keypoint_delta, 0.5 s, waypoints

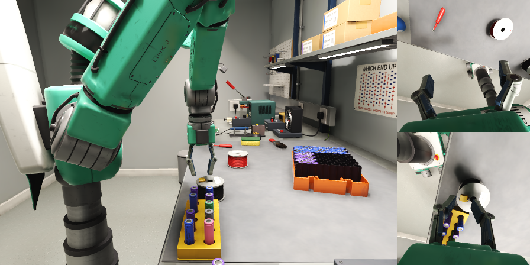R 0 246 667, 0 100 1, 99 0 10, 34. L 31 69 1076, 0 100 0, 46 0 -89, 116. Base. Camera 328, -1 20 98, 100 3 0

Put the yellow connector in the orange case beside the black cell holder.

R501522501500499500501499499 L500500501500500499500500499 B500500500
